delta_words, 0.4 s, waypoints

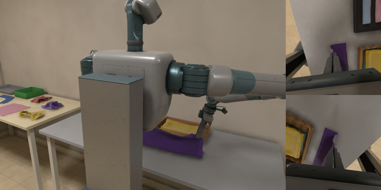R 333 574 1106, -23 96 15, -18 10 -98, 4. L -23 573 1275, 5 100 3, 47 -5 88, 3. Base. Camera 1532, 0 28 96, 100 -1 0

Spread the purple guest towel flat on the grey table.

R left 22 down 49 near 41 tipaway 1 ccw 7 tipright 5 close 1 L left 23 down 50 near 43 tipaway 2 close 3 B500500500
